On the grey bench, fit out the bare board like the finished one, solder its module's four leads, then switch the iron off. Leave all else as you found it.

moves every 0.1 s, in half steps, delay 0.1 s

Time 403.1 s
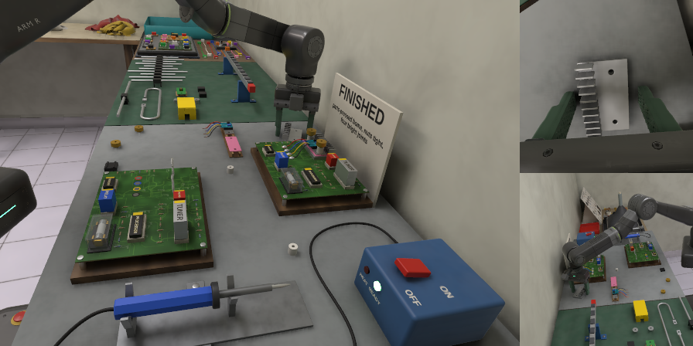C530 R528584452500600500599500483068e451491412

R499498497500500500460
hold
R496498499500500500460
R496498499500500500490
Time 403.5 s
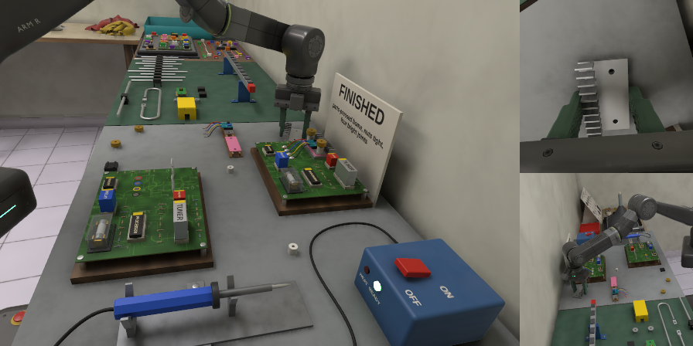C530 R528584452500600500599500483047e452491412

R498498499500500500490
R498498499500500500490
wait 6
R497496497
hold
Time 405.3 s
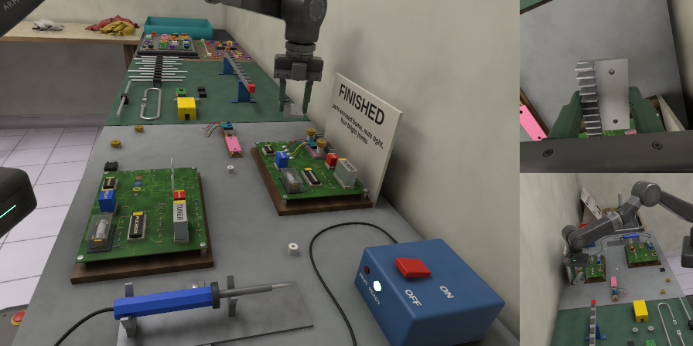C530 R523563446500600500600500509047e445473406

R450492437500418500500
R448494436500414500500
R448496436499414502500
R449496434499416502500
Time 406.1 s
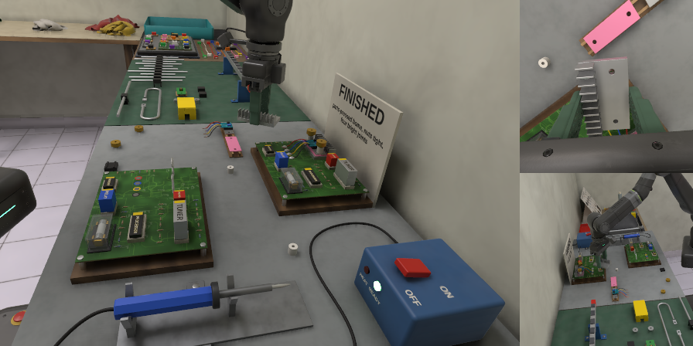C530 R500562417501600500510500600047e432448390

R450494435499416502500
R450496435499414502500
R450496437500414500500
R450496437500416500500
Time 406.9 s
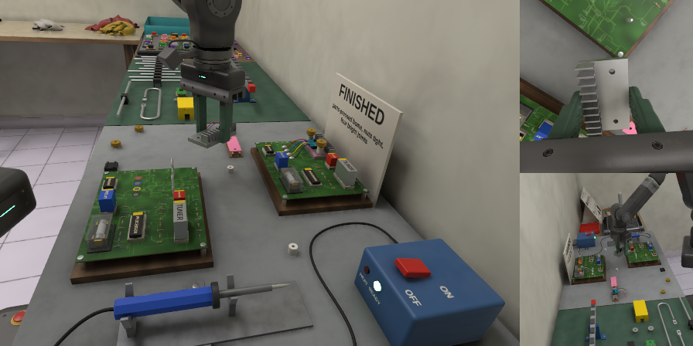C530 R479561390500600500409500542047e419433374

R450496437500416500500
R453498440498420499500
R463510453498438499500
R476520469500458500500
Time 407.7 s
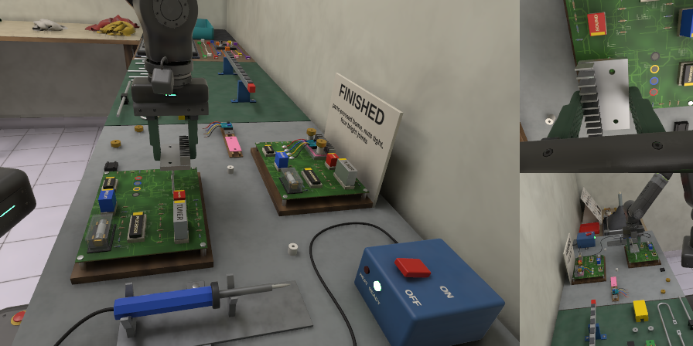C530 R468563376500600500402500478047e414430368

R498502499
R500514500501498498500
R502526501
R502534501
R500540500
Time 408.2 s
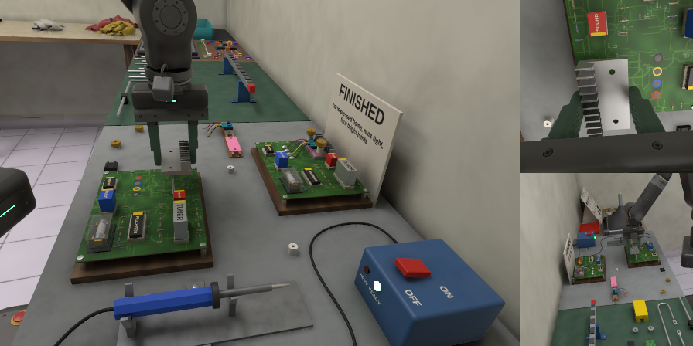C530 R468568376500600500403500477047e418432370

R498542499
R498538499
R498522499
hold
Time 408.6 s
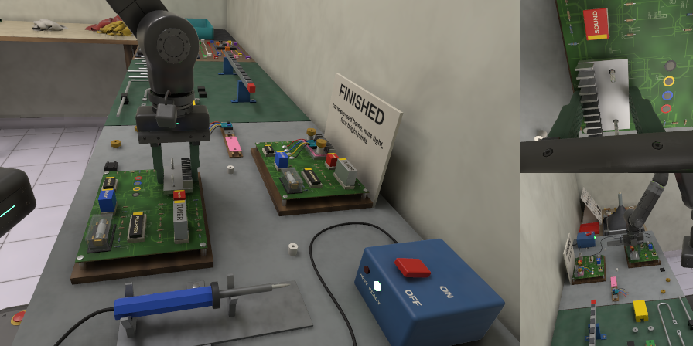C530 R468577377500600500403500477047e425436373

hold
hold
R498500499500500500510
R498498499500500500507
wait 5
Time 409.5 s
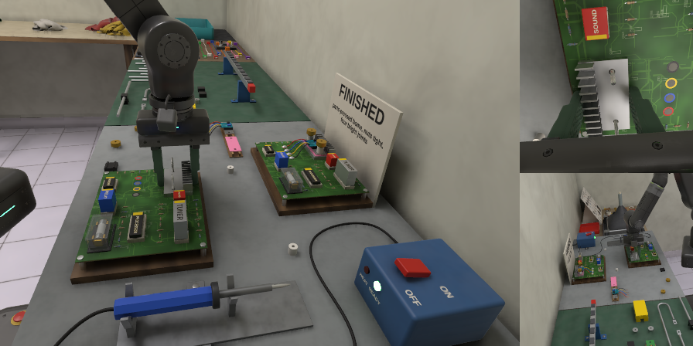C530 R468577377500600500403500477047e425436373

hold
R499494497
R498466499
R502436507500506500500
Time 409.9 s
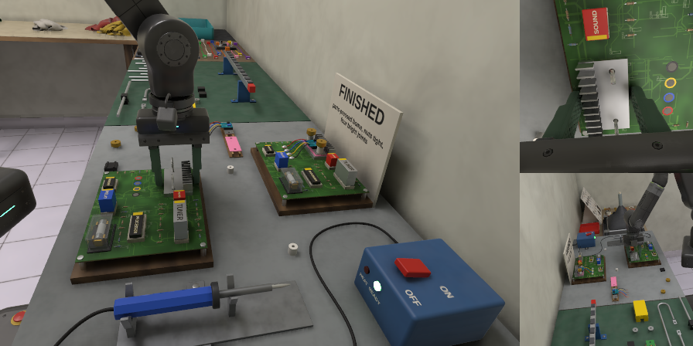C530 R468574377500600500403500477054e422435372

R511432532500530500500
R522446563500554500533
R531476583500570500500
R535500591500578500500
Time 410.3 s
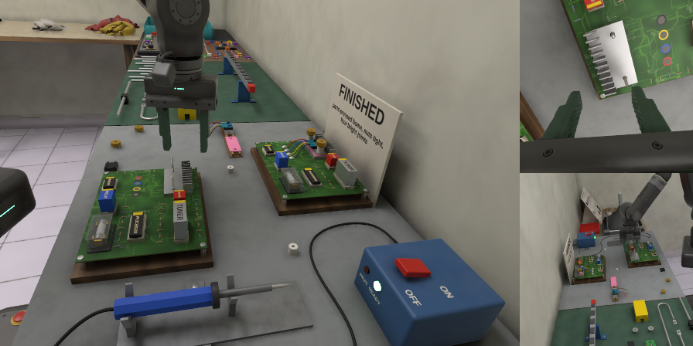C530 R473562389500600500401500513054e416432374

R536510594502580501500
R536510594502582501500
R536510594501582498500
R534510593501582498500
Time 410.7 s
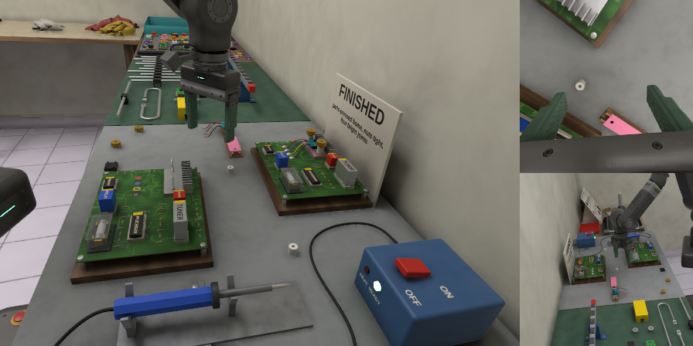C530 R483565413500600499433501574087e422439386

R533508591502580501500
R530510583502574501500
R521520560501554498500
R513528537501532498500
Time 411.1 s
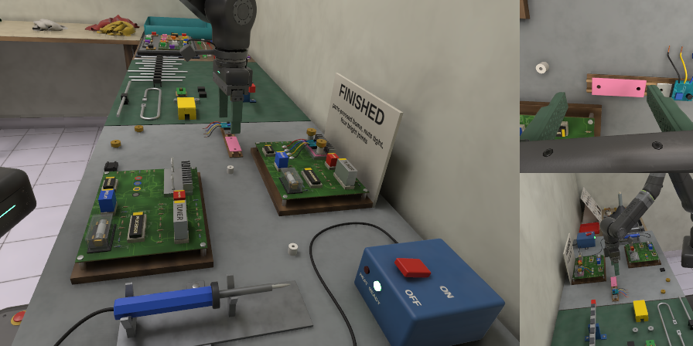C530 R489569429500600499475501597087e427448396

R505518515503516499500
R501504503
hold
hold
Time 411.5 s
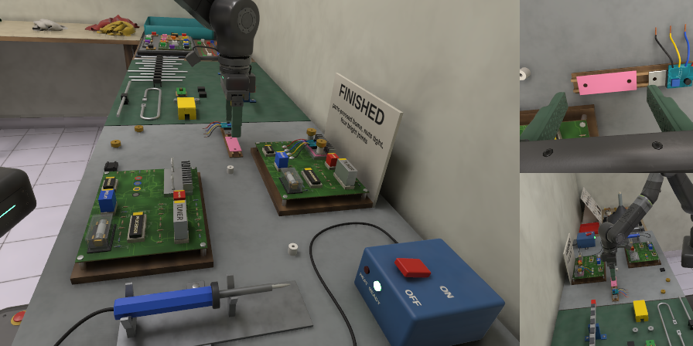C530 R489571430500600500479500598087e428450398

R500524500500498500500
R501550503500496500500
R500550500
R498534499
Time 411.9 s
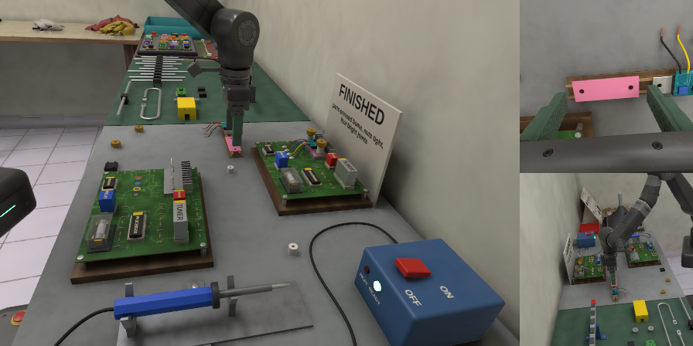C530 R490580431500600500477500597087e432454401

R497516497
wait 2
R498498499500500500460
R498498499500500500460
R498498499500500500460
hold
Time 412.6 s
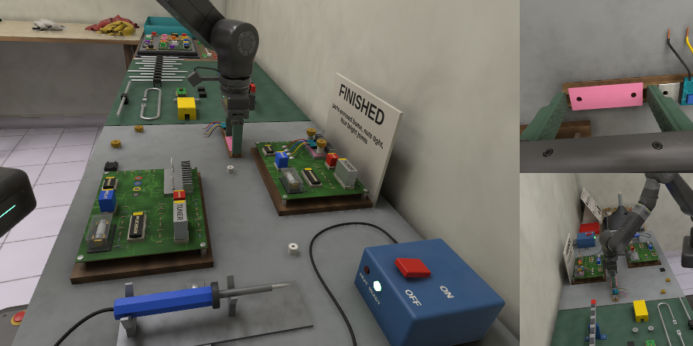C530 R490582431500600500477500597087e433456402

hold
R498498499500500500490
R498498499500500500490
R499498497500500500490
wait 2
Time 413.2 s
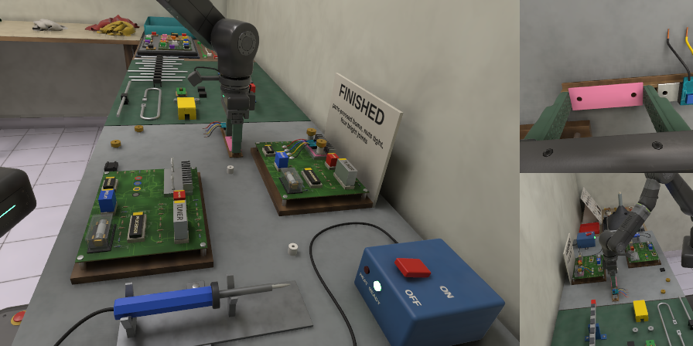C530 R490581431500600500477500597079e433456402

R498498499
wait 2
R496462494
R490428481
R478424448
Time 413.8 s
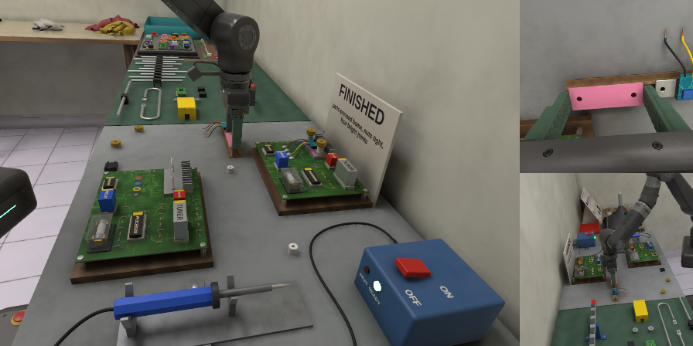C530 R489574429500600500477500597079e429451398

R464442417
R456460399
R453476391
R452482388
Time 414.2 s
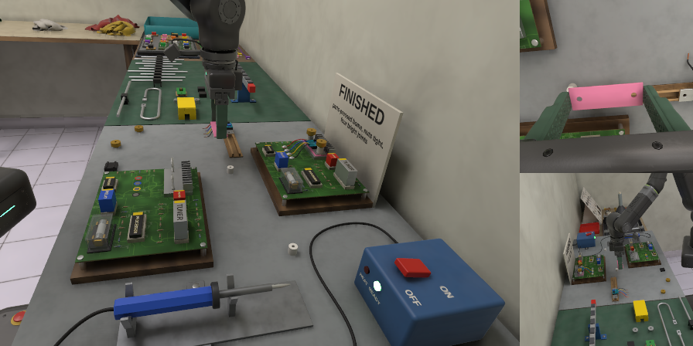C530 R479564405500600500477500597079e421438384

R452482388
R452482388
R453486391
R461502414
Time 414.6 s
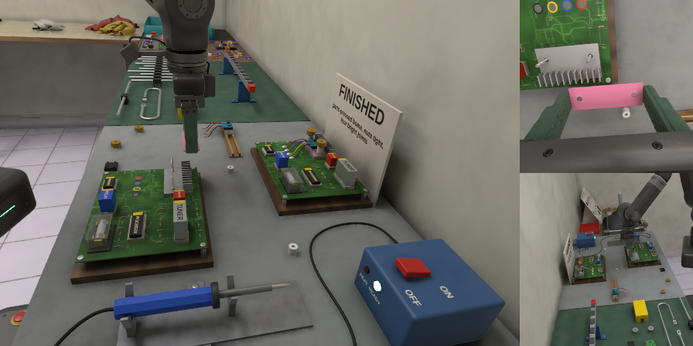C530 R469561384500600500477500597079e413430371

R474518440
R488516470
hold
hold
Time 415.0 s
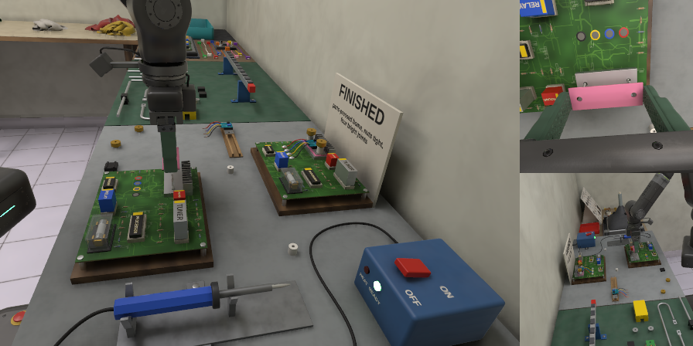C530 R466564376500600500477500597079e413430368

hold
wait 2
R500500500
hold
hold
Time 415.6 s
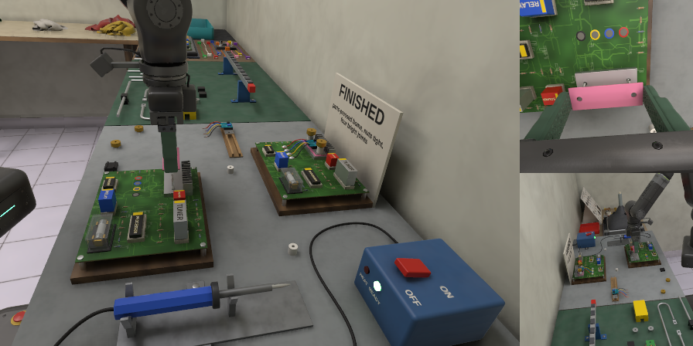C530 R466564376500600500477500597079e414430368

hold
R498512499
R500526500
R501536498
R499538497
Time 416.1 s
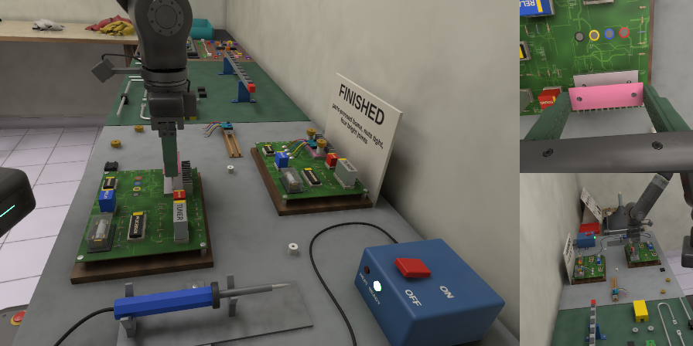C530 R466569376500600500477500597079e418432370

R498538499
R498538499
R498524499
hold
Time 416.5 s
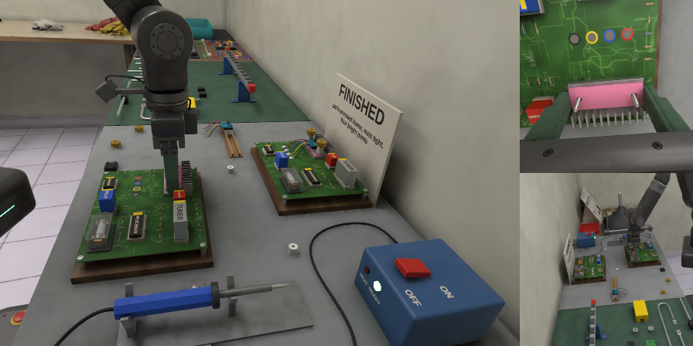C530 R466575376500600500477500597079e422435372

hold
R500504500
R500500500500500500510
R500500500500500500507
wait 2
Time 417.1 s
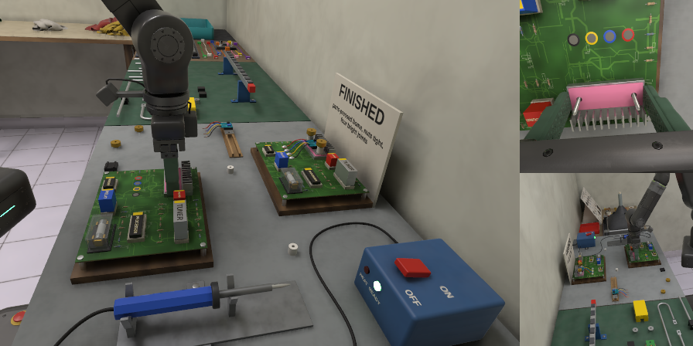C530 R466575376500600500477500597089e422435372

R499494497
R499460497
R500428504
R505416530
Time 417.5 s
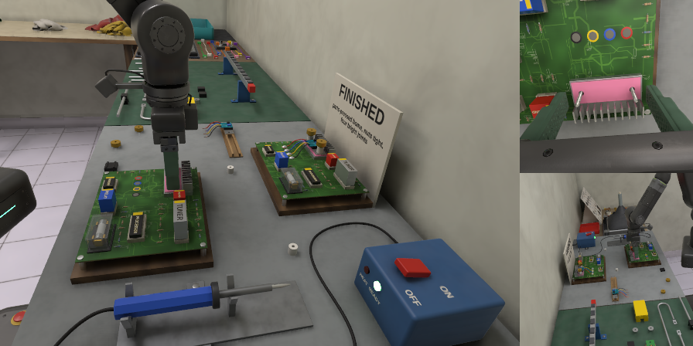C530 R467567377500600500477500597086e416431370

R511422560500500500510
R520456592500502500500
R524492613
R526508620
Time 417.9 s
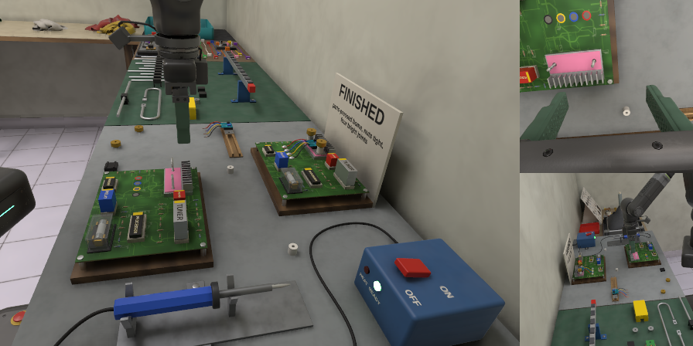C530 R471557395500600500478500598090e411430375

R526508618500502500500
R525510617
R525510617
R525508617
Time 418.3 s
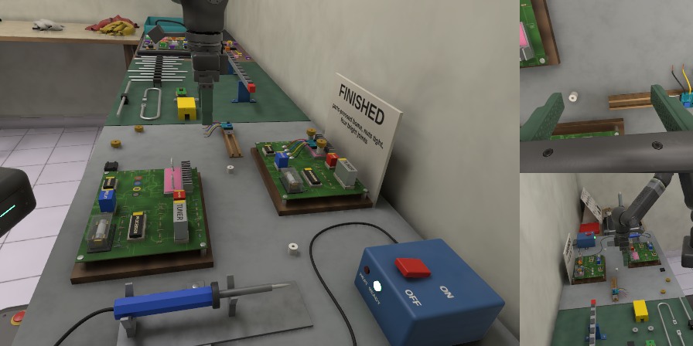C530 R477559422500600499479501598096e417438389

R525510617503502499500
R525516615
R524524608
R515542575
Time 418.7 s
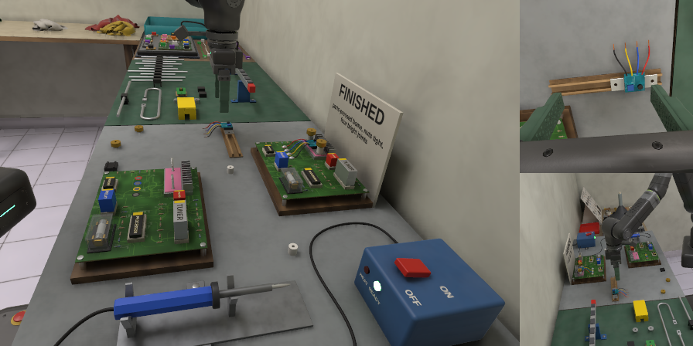C530 R483563448500600500480500598096e422449404

R508556540
R503540514
hold
R497498497500502500500
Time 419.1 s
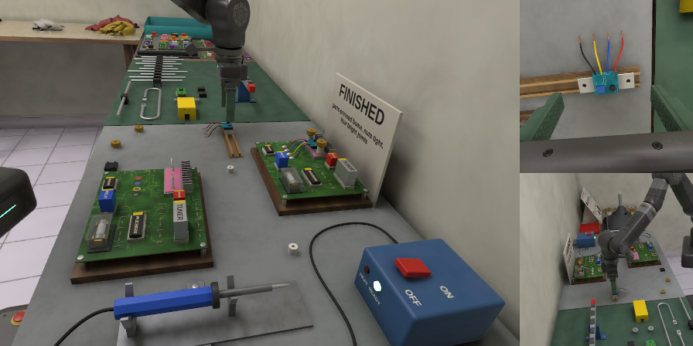C530 R484571453500600500480500598096e425456409

hold
hold
R501526498500496500500
R503550499502492501500
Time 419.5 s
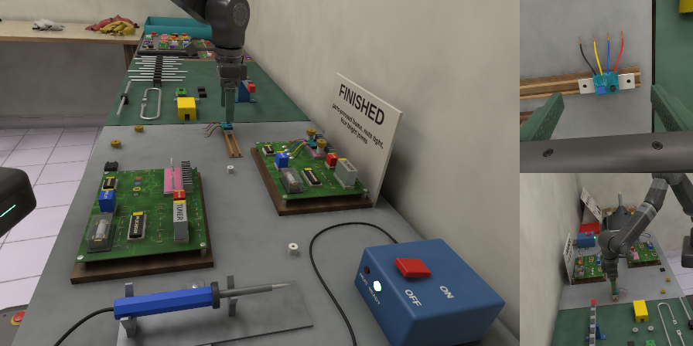C530 R484575453500600500479500598096e426457410

R502550501
R500534500501498498500
R498516499
hold
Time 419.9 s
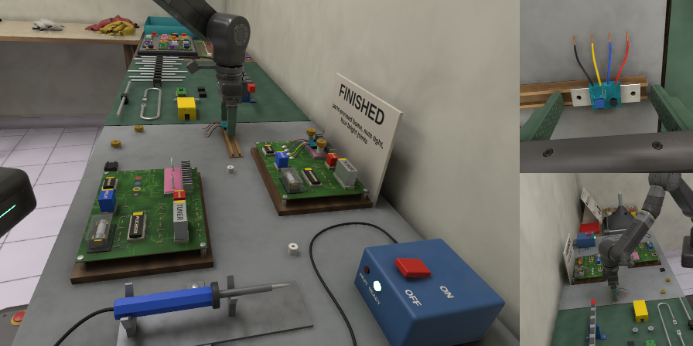C530 R485582454500600500477500597096e428461413

hold
R499500497500500500460
R499500497500500500460
R499500497500500500460
hold
R499500497500500500460
R499500497500500500490
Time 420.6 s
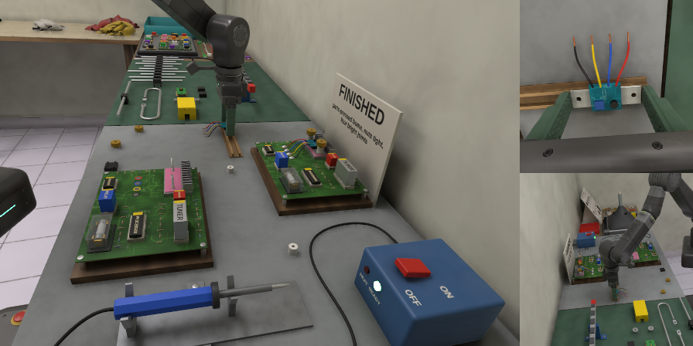C530 R485582454500600500477500597075e428461413

R498500499500500500490
R499500497500500500490
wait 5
R497464497
R496430490
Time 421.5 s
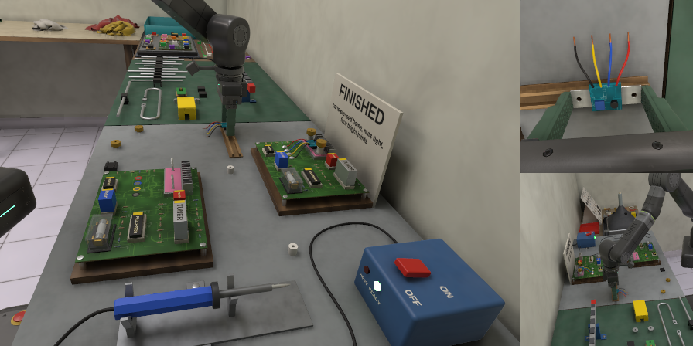C530 R485579453500600500477500597075e427460412

R488420459
R482432426
R478454403
R474476391
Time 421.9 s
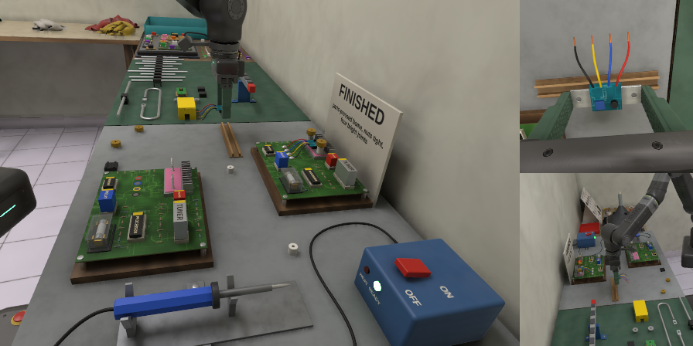C530 R481565439500600500477500597075e422447400

R471486388
R472486386
R472488386
R472488386
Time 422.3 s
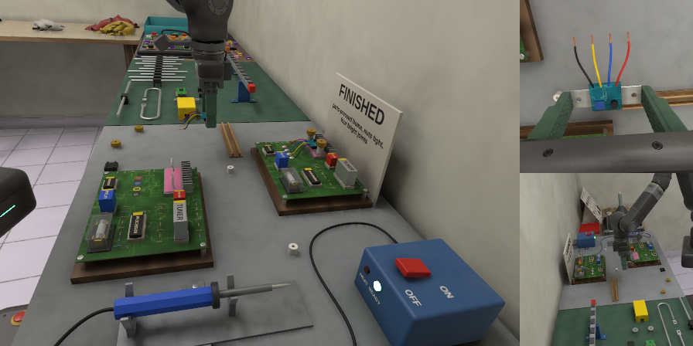C530 R475562414500600500477500597075e417437386

R474486386
R474486386
R472488386
R474492391
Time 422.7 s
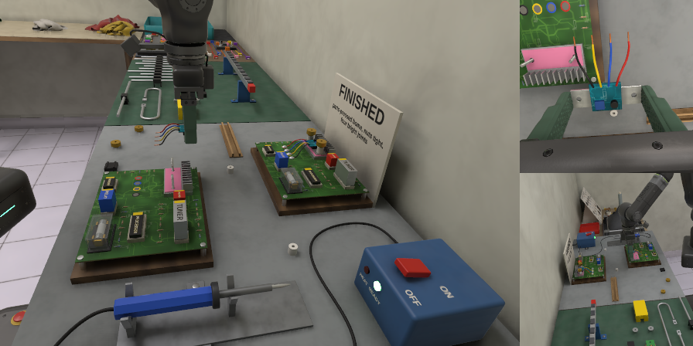C530 R469559386500600501477499597075e412430372

R481512417
R488532448
R494526476
R497510492
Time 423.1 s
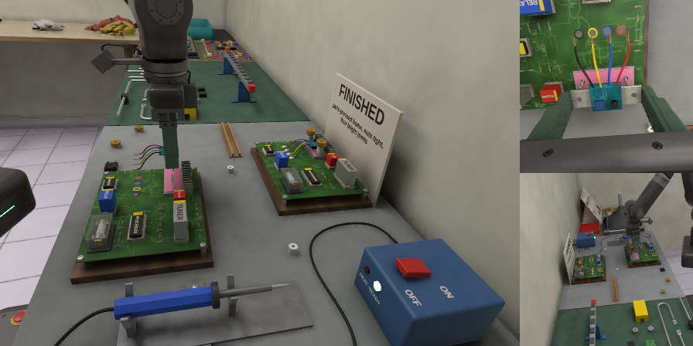C530 R466564376500600500477500597075e413430368

hold
hold
R500510500500502500500
R502522501
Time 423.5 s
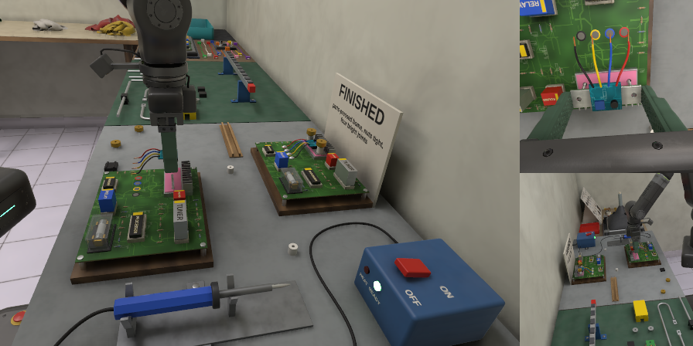C530 R466565376500600500478500597075e415430369

R502530501
R500532500
R498534499
R498530499
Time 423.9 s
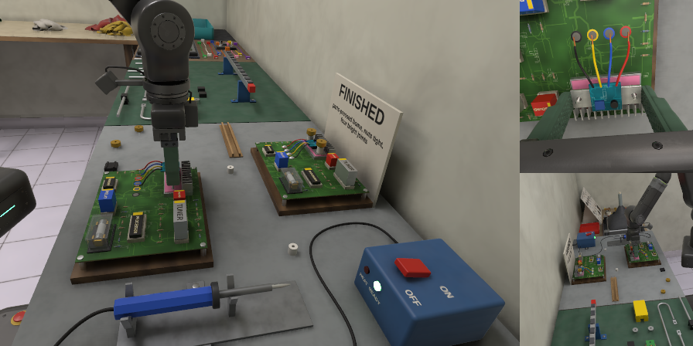C530 R467573376500600500478500597075e421434372

R498516499
R498504499
hold
hold
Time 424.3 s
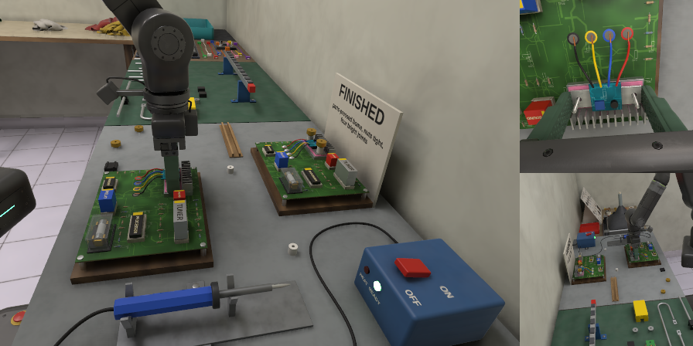C530 R467574376500600500478500597075e422435372

hold
R500498500500500500510
R500498500500500500507
hold
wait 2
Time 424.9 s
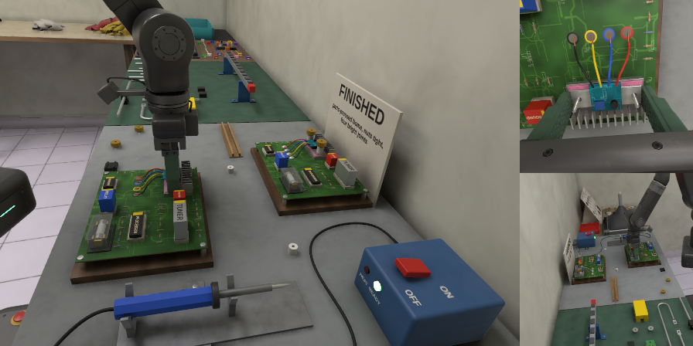C530 R467574376500600500478500597085e422435372

hold
R499494497
R499466497
R499434502
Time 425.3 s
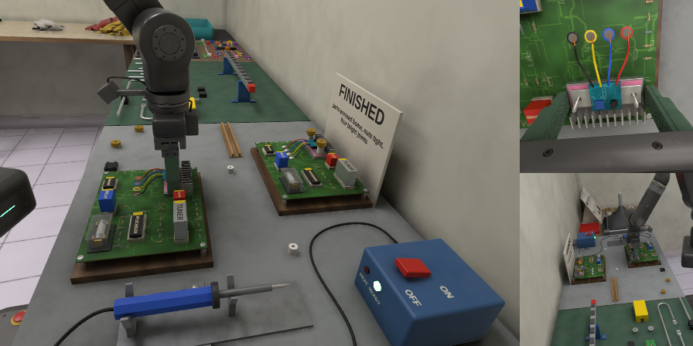C530 R467571376500600500478500597082e420433371

R511418515
R528422533500500500460
R549466556500502500460
R561516574500502500474
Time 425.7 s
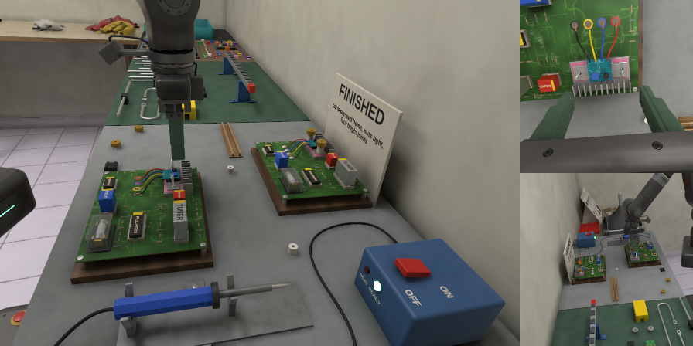C530 R471557382501600500478500598050e413430370

R569542581
R566544578
R547548555
R528548533503502499500
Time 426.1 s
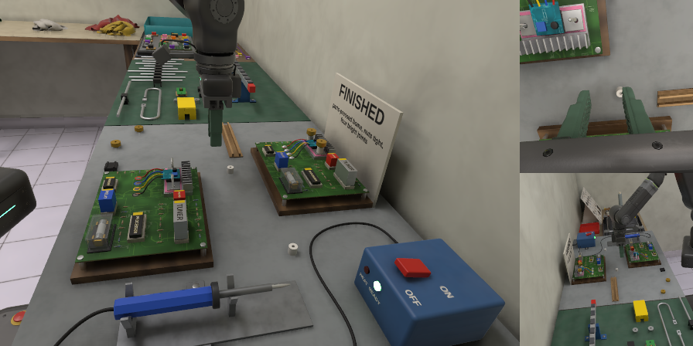C530 R486566399500600499479501598034e427440382

R512530513
R501510503
R498498499500500500500
hold
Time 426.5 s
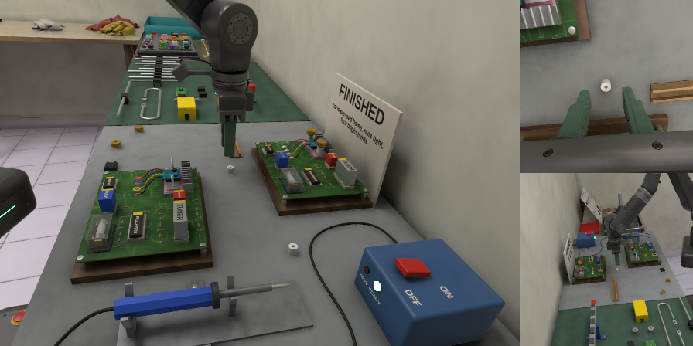C530 R489571402500600500480500598034e430443384

hold
R500526496
R500552496
R499550497
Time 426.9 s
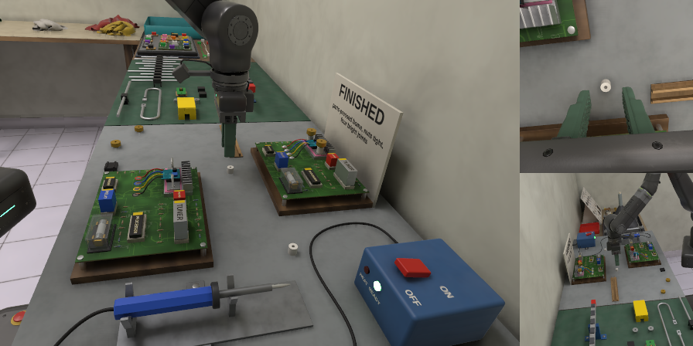C530 R489575401500600500480500598034e433446386

R499534497
R497516497
hold
R498498499
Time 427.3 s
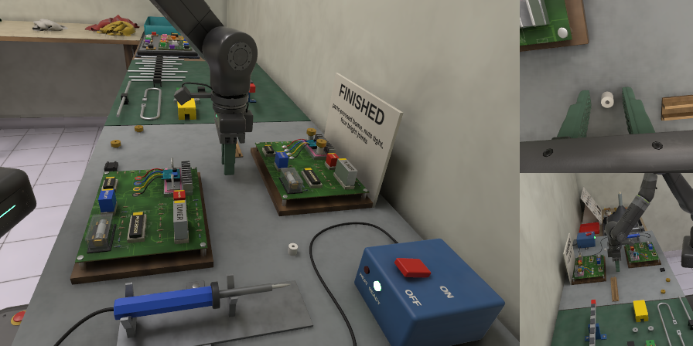C530 R489582401500600500480500598034e435449387

R498498499500498500466
hold
hold
hold
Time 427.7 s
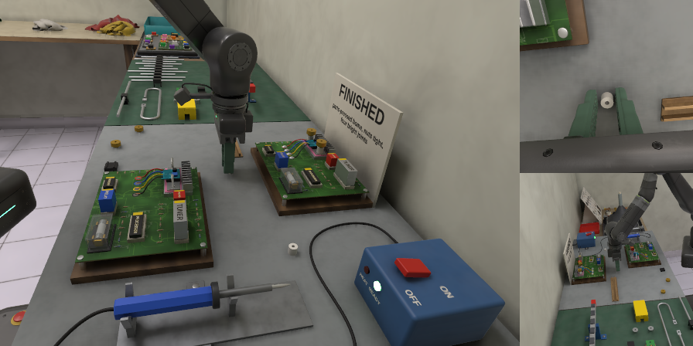C530 R489582401500600500479500598012e435449387

hold
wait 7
R497468497
R493438495501502498500
R476424484500512500500
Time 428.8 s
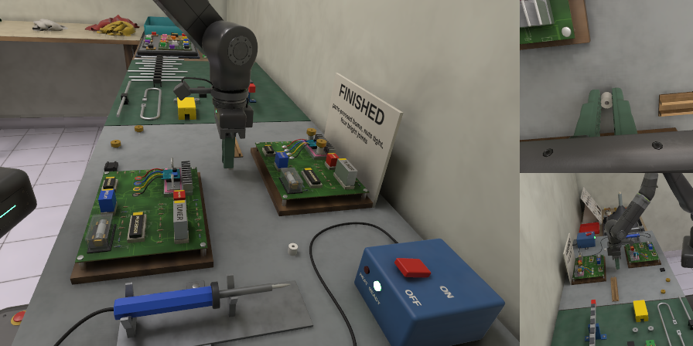C530 R488575401500600500480500598012e432445385

R459424473500520500500
R439440459500530500500
R424460446500536500500
R421472445499538502500
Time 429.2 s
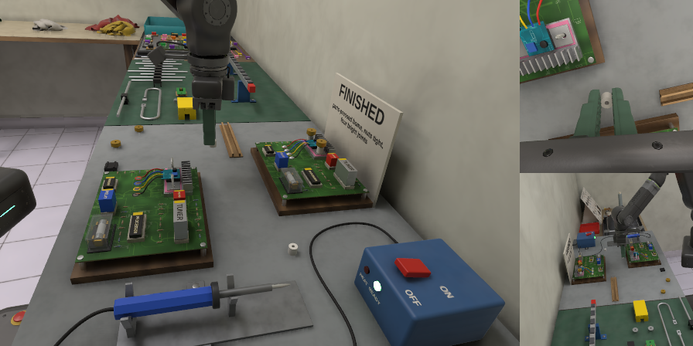C530 R476563392501600500501500600012e418433376

R426478449499538502500
R443494460500528500500
R463510474500518500500
R483510489
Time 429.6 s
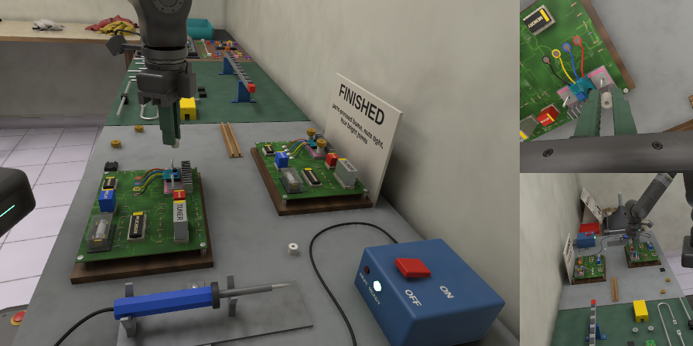C530 R463561384500600500523500597012e409428370

R495504496
R499500497500500500500
hold
hold
hold
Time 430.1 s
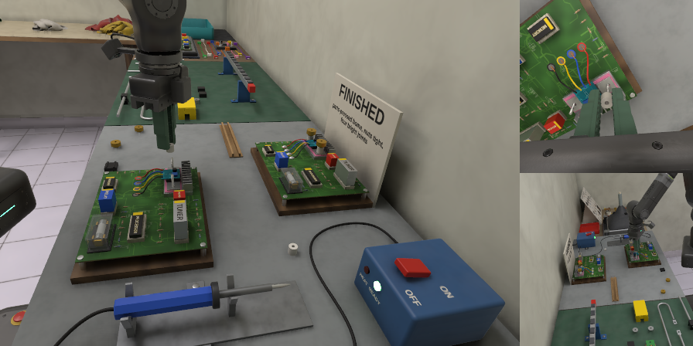C530 R463562384500600500524500597012e409428370

hold
R500500500
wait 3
R500512500
R500524500
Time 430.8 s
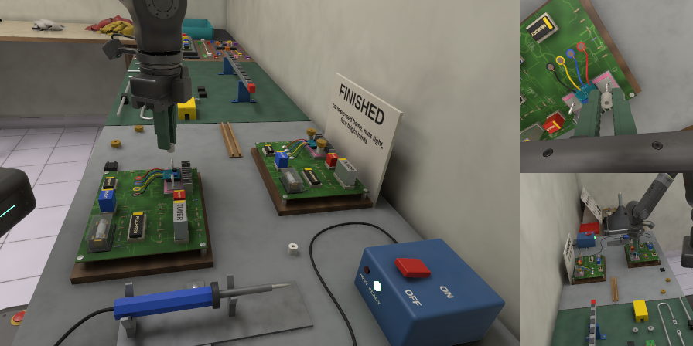C530 R463563384500600500524500597012e411429371

R500528500
R498526499
R498528499
R499528497
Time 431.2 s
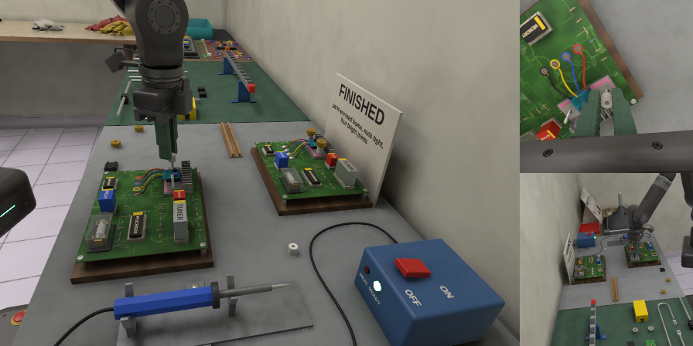C530 R463569384500600500524500597012e415432374

R498518499
hold
hold
R498500499
